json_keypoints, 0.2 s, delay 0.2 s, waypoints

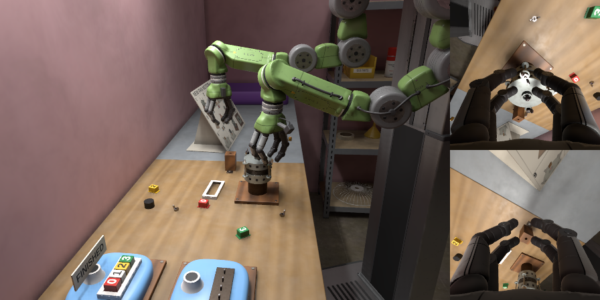R 502 -353 175, 0 0 -100, -99 -16 0, 20, tips 18 -18 146, 18 18 147, -18 18 146, -18 -18 146. L 430 -5 149, 4 -10 -99, 96 29 1, 26, tips 19 21 147, 18 -21 146, -18 -21 146, -18 21 146. Base. Camera 768 906 563, -20 -91 -37, -97 23 -4
{"right": {"points": [502.0, -352.9, 295.5, 521.5, -350.0, 175.4, 482.2, -356.4, 175.5], "thumb": [18.1, -18.3, 146.3], "index": [18.4, 17.6, 146.6], "middle": [-18.4, 17.9, 146.2], "ring": [-18.4, -17.8, 146.2]}, "left": {"points": [425.8, 6.5, 268.3, 452.2, 1.8, 149.1, 407.8, -11.8, 148.8], "thumb": [18.8, 21.2, 146.6], "index": [18.4, -21.3, 146.1], "middle": [-18.4, -20.9, 146.5], "ring": [-18.4, 20.7, 146.0]}, "base": [0.0, 0.0, 0.000]}

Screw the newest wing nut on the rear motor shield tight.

{"right": {"points": [503.1, -353.1, 294.8, 522.2, -350.3, 174.7, 483.2, -356.4, 174.9], "thumb": [18.1, -18.4, 146.3], "index": [18.4, 17.7, 146.6], "middle": [-18.4, 18.2, 146.3], "ring": [-18.4, -18.1, 146.3]}, "left": {"points": [423.5, 2.7, 268.4, 442.3, 22.5, 149.1, 428.3, -22.6, 148.8], "thumb": [18.5, 20.4, 145.8], "index": [18.4, -22.4, 146.4], "middle": [-18.4, -21.0, 146.4], "ring": [-18.4, 20.0, 146.1]}, "base": [0.0, -0.3, 0.001]}
